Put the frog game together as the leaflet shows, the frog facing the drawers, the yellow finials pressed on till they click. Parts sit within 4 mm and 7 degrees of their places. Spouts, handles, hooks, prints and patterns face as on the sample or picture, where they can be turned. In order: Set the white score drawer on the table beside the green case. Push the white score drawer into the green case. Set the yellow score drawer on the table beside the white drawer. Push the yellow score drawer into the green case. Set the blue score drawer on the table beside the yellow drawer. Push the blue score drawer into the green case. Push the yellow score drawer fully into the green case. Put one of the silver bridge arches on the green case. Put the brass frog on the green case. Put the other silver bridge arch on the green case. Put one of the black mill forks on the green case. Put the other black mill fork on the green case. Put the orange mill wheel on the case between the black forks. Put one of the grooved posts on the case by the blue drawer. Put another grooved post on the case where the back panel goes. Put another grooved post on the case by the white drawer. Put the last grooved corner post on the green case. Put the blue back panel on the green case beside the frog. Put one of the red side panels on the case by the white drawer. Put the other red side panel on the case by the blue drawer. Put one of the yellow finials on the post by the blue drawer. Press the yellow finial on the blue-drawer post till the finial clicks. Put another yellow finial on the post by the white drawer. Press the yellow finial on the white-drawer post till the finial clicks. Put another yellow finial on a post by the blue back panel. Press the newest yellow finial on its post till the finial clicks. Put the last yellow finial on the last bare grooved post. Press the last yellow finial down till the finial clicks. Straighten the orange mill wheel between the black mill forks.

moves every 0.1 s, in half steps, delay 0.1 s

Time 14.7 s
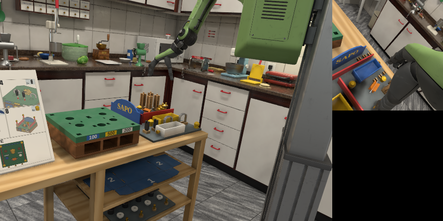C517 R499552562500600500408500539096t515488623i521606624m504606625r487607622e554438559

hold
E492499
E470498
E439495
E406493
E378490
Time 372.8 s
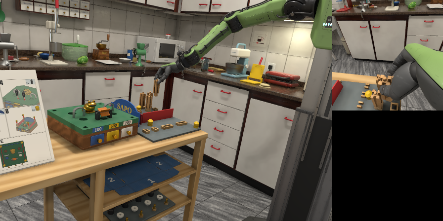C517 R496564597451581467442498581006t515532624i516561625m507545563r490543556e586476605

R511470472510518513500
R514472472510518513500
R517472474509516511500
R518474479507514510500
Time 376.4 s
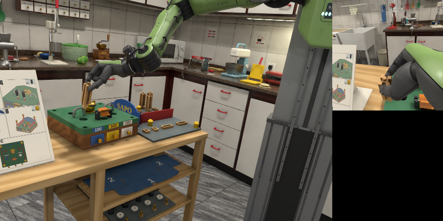C517 R441552466441574470436479574006t515532624i516561625m507545563r490543556e512476512

R499496498
hold
R502496499
hold
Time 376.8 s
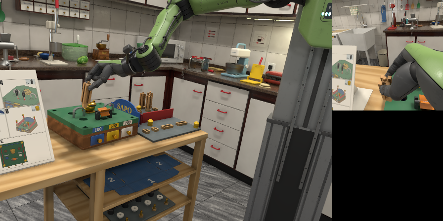C517 R441551466440574470436479574006t515532624i516561625m507545563r490543556e512476512

hold
Rt505529488i505473488
hold
R500502500499498498500
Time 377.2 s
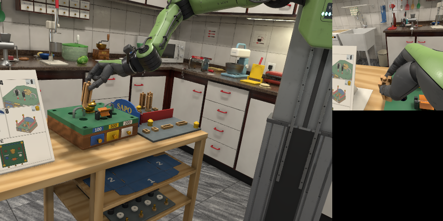C517 R441551466440574470436479574006t516532624i515561625m507545563r490543556e512475512

R498516501497494493500
R498530501492492488500
R500538500489488485500e512514512
R497538499486488484500
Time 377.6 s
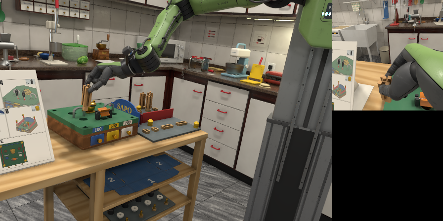C517 R441555466445576465433483572006t517532624i515561625m507545563r490543556e513476512

R495538504485490487500
R494536507486494489500
R496528506
R497524503498500496500
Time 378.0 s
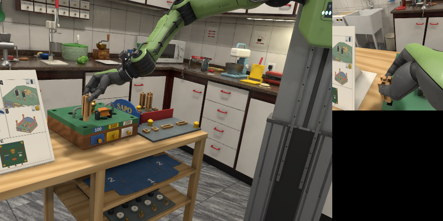C517 R440563466455576454426498568006t517532624i515561625m507545563r490543556e516481515

R497520499
R499516498
Rt502529488
hold
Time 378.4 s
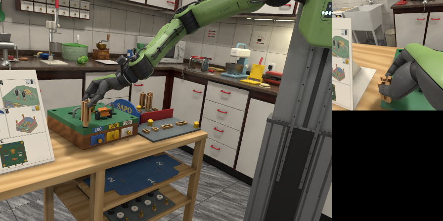C517 R440568467457577453426500568006t517532624i515561625m507545563r490543556e519488515

hold
hold
hold
hold
R500500500503498501500
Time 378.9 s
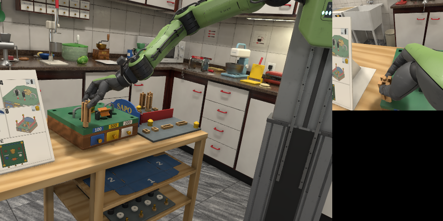C517 R440568467457577453426500568006t516532624i515561625m507545563r490543556e520489515

R499498498504494500500
R499498498504496500500
hold
R502500499
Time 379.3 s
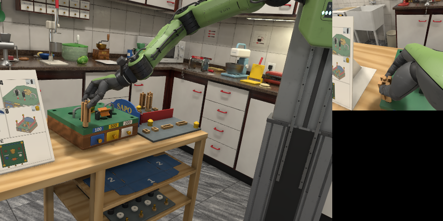C517 R440568467458578454425498566006t516532624i515561625m507545563r490543556e519488515

hold
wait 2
R500500500
R500502500
R500504500
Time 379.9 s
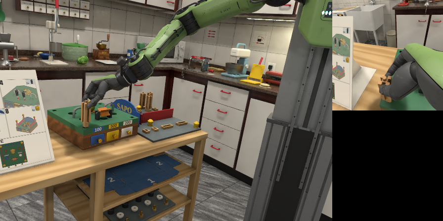C517 R440568467458578454425498566006t516532624i515561625m507545563r490543556e520489515

R500504500
R500506500
R500506500
R500504500500500500500
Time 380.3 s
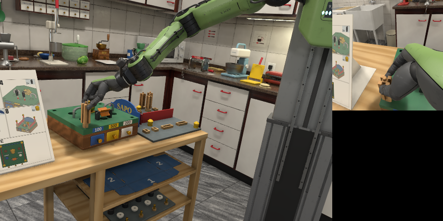C517 R440569467458578454425498566006t516532624i515561625m507545563r490543556e520490515

hold
hold
R500506500
R498510501499500498500
R496514502
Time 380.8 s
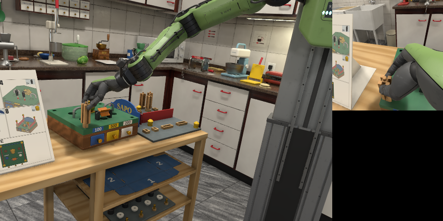C517 R440569467458578454425498566006t516532624i515561625m507545563r490543556e521491515

R498520501
R499524503501500497500t500529488i505472488
R499524503
R498524501
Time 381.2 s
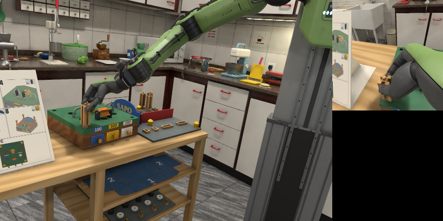C517 R439571467458578454425499566006t517532624i516561625m507545563r490543556e522494514

R498524501
R498520501501500497500
R499518503
hold
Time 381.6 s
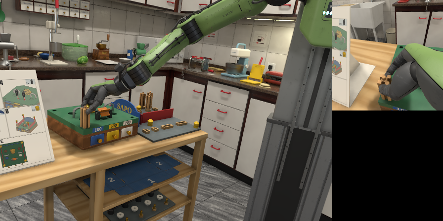C517 R439574467459579454425499566006t517532624i517561625m507545563r490543556e523497513

R496516502
R496516502
Rt501529488i504472487
R496514502t501522492i503478491
R498506501t500508498i501492498
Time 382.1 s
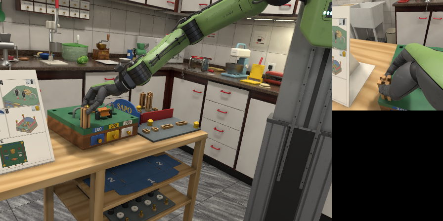C517 R439574467459579454425499566006t517532624i517561625m507545563r490543556e523497513

R501498497500500500500t499499500i499501500
R500496496t498498500i497502500
Rt499497500i499503500
Rt500497500i500503500
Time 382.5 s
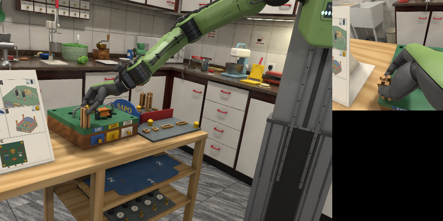C517 R439573467459579454425499566010t517529624i517564626m507545563r490543556e523496514

Rt499493500i499507500m500499505r500498504
R500498500i499507499m500498507r500497506
Rt498496500i498504499m500498507r500497507
R500498500t499499500i499500500m499500506r500499506
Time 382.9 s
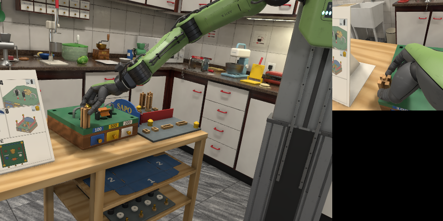C517 R440573467459579454425499566019t516523624i516572625m507543568r490540561e523496514

R500486500498500501500t499500500m499501504
R500470500499500503500m500501503
R502462504500500504500
R501464511502500504500
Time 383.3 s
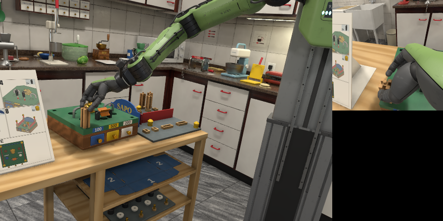C517 R439569467458578454425498566020t515522624i515571625m506543573r490540565e521491515

R500476539512502501500
R500490568521504502500
R500496581528506503500
R499500584530506504500
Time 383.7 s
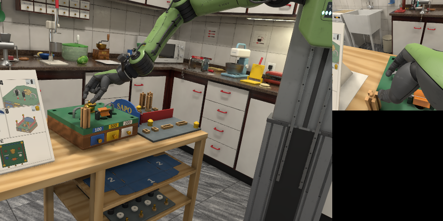C517 R439565477456582463426490567020t515522624i515571625m507543574r490540566e514477514

R500502577528506505500
R500502572526504504500
R499502564521502502500
R497502552515502500500
